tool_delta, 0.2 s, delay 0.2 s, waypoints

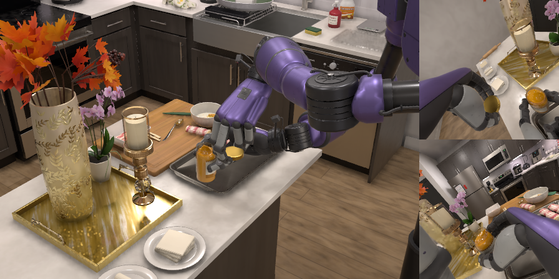R -24 1007 1528, -81 39 -43, -47 -1 88, 64, tips 25 34 218, 41 123 219, 11 126 220, -18 75 98, -39 73 89. L 67 888 1399, 0 100 -1, 67 0 74, 59, tips 27 -39 217, 41 -124 219, 10 -124 219, -17 -75 98, -39 -73 89. Camera 1149, -1 52 86, 100 1 0

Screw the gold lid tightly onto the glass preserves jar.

R495399487512501496485t503526495i499489498m500488496r499500500l501499500 L500500507500500500485t502476495i499511498m500511497r499500500l501501501
